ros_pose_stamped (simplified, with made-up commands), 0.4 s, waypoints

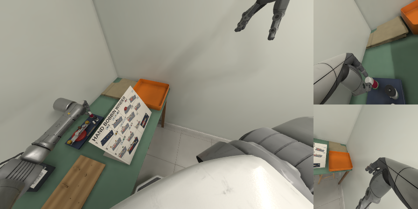R 384 -584 615, 0 0 -100, 100 0 0, 104, tips 9 -10 133, 25 112 135, 7 113 135, -11 113 131. L 797 220 85, 0 0 -100, -98 19 0, 10, tips 16 -32 134, 17 -68 135, 7 -47 77, -11 -44 69. Base. Camera 125 -37 737, 59 -29 -76, -45 -90 0
right_pose: {position: {x: 0.3835, y: -0.5837, z: 0.6152}, orientation: {x: -0.707, y: -0.707, z: 0.000, w: 0.001}}
right_gripper: {position: 0.1037}
right_thumb: {thumb_x: 0.0088, thumb_y: -0.0100, thumb_z: 0.1331}
right_index: {index_x: 0.0249, index_y: 0.1122, index_z: 0.1349}
right_middle: {middle_x: 0.0065, middle_y: 0.1127, middle_z: 0.1353}
right_ring: {ring_x: -0.0114, ring_y: 0.1131, ring_z: 0.1313}
left_pose: {position: {x: 0.7971, y: 0.2204, z: 0.0853}, orientation: {x: -0.638, y: 0.770, z: -0.001, w: 0.002}}
left_gripper: {position: 0.0096}
left_thumb: {thumb_x: 0.0155, thumb_y: -0.0318, thumb_z: 0.1338}
left_index: {index_x: 0.0168, index_y: -0.0681, index_z: 0.1353}
left_middle: {middle_x: 0.0073, middle_y: -0.0471, middle_z: 0.0771}
left_ring: {ring_x: -0.0106, ring_y: -0.0438, ring_z: 0.0689}
base: {forward: 0.0000, left: 0.0000, turn_left: 0.000}

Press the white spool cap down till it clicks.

right_pose: {position: {x: 0.3844, y: -0.5836, z: 0.6150}, orientation: {x: -0.707, y: -0.707, z: 0.000, w: 0.001}}
left_pose: {position: {x: 0.7940, y: 0.2214, z: 0.1075}, orientation: {x: -0.640, y: 0.768, z: -0.002, w: 0.002}}
left_gripper: {position: 0.0207}
left_thumb: {thumb_x: 0.0145, thumb_y: -0.0248, thumb_z: 0.1338}
left_index: {index_x: 0.0158, index_y: -0.0761, index_z: 0.1353}
left_middle: {middle_x: 0.0073, middle_y: -0.0471, middle_z: 0.0791}
left_ring: {ring_x: -0.0106, ring_y: -0.0438, ring_z: 0.0710}
base: {forward: 0.0000, left: -0.0002, turn_left: -0.001}
